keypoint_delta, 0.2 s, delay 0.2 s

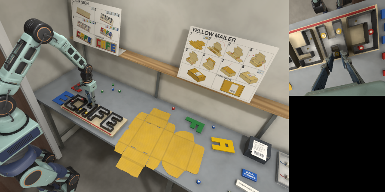R -332 915 958, 0 100 -1, -85 0 52, 27. Base. Camera 1760, 3 66 75, 100 -5 0

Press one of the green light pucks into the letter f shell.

R512490555505500496494500503 B500500500
